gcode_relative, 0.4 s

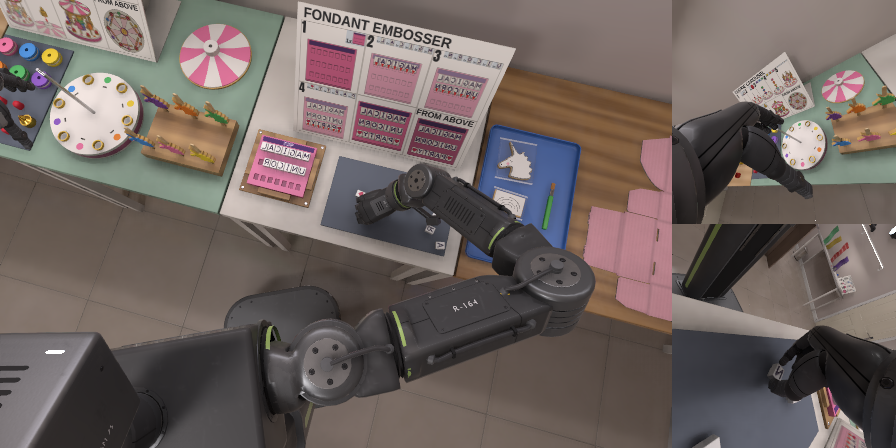R 330 -336 25, 25 8 -97, -32 95 0, 12, tips 13 22 104, 13 57 105, 5 37 62, -8 34 55, -18 33 50. L 511 204 350, 0 0 -100, -100 0 0, 81, tips 13 10 103, 18 -89 104, 3 -90 105, -11 -90 102, -24 -88 86. Base. Camera 140 -239 909, 20 -2 -98, -17 -99 -1

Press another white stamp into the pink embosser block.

T1 G91 G1 X0.0 Y0.0 Z0.0 A0.0 B0.0 C0.0 S5.2
T1 M100 (thumb) 0.1 2.3 0.0
T1 M100 (index) 0.1 -3.1 0.1
